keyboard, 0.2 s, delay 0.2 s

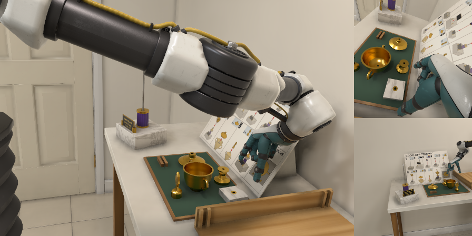R 208 398 777, -32 95 -5, -14 0 99, 68, tips 15 -8 124, 17 103 125, 5 46 89, -10 40 66, -21 39 59. Base. Camera 498, 2 34 94, 100 -6 0

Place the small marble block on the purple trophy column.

> z4 middle 0 0 -3
